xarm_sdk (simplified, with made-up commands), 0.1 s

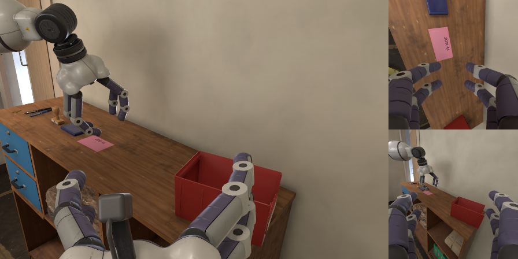R 603 -97 1225, 60 80 -7, 80 -58 16, 202, tips 29 -117 235, 29 116 235, -29 116 235, -29 -116 235. L 752 522 1084, 35 7 -93, 93 7 35, 69, tips 29 47 231, 29 -47 232, -29 -47 232, -29 48 232. Camera 429 -383 1472, 57 72 -41, 80 -60 5
right.set_servo_cartesian([602.7, -96.7, 1225.3, 113.7, -80.0, 119.8])
right.set_gripper_position(850)
right.move_thumb(29.5, -116.6, 234.6)
right.move_index(29.5, 116.4, 234.7)
right.move_middle(-29.5, 116.4, 234.7)
right.move_ring(-29.5, -116.4, 234.7)
left.set_servo_cartesian([752.0, 522.0, 1083.5, 159.3, -2.5, 94.9])
left.set_gripper_position(289)
left.move_thumb(29.4, 46.9, 231.4)
left.move_index(29.5, -47.2, 231.7)
left.move_middle(-29.5, -47.4, 231.7)
left.move_ring(-29.5, 47.5, 231.6)

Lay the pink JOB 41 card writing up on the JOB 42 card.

right.set_servo_cartesian([602.8, -96.3, 1225.4, 113.6, -80.0, 119.8])
right.move_index(29.5, 116.3, 234.7)
right.move_middle(-29.5, 116.3, 234.7)
right.move_ring(-29.5, -116.3, 234.7)
left.set_servo_cartesian([738.7, 570.9, 1067.0, 162.1, -1.7, 101.5])
left.set_gripper_position(290)
left.move_thumb(29.4, 46.9, 231.3)
left.move_index(29.5, -46.9, 231.6)
left.move_middle(-29.5, -47.5, 231.6)
left.move_ring(-29.5, 47.6, 231.5)
